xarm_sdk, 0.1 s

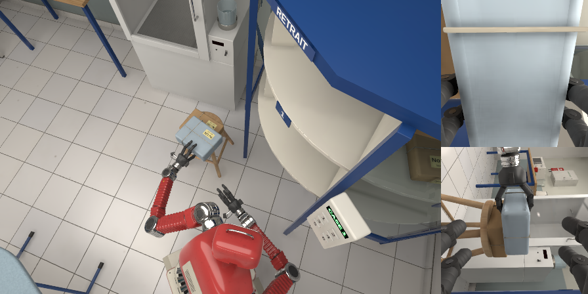R 269 375 567, -25 97 -1, 0 1 100, 102, tips 18 -59 146, 18 59 147, -18 59 147, -18 -59 147. L 232 712 567, 90 43 7, -6 -5 100, 84, tips 18 48 147, 18 -52 146, -18 -51 146, -18 49 146. Camera 169 -59 2206, 12 39 -91, 91 -41 -6
right.set_servo_cartesian([268.9, 375.4, 566.7, 90.5, -0.4, -165.3])
right.set_gripper_position(686)
right.move_thumb(18.2, -59.1, 146.2)
right.move_index(18.4, 58.7, 146.7)
right.move_middle(-18.4, 59.0, 146.7)
right.move_ring(-18.4, -59.0, 146.6)
left.set_servo_cartesian([231.6, 711.6, 566.8, 85.8, -1.2, 115.7])
left.set_gripper_position(565)
left.move_thumb(18.3, 47.8, 146.6)
left.move_index(18.4, -52.0, 146.3)
left.move_middle(-18.4, -50.9, 146.0)
left.move_ring(-18.4, 48.6, 146.4)

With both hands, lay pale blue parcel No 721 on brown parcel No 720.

right.set_servo_cartesian([268.7, 374.7, 567.5, 90.4, -0.3, -165.3])
right.set_gripper_position(687)
right.move_index(18.4, 59.6, 146.5)
right.move_middle(-18.4, 59.7, 146.5)
right.move_ring(-18.4, -59.2, 146.7)
left.set_servo_cartesian([232.6, 742.8, 567.6, 85.4, -1.4, 118.2])
left.set_gripper_position(463)
left.move_thumb(18.4, 22.2, 143.5)
left.move_index(17.4, -5.0, 137.3)
left.move_middle(-19.4, -5.9, 137.0)
left.move_ring(-19.4, 5.6, 138.3)
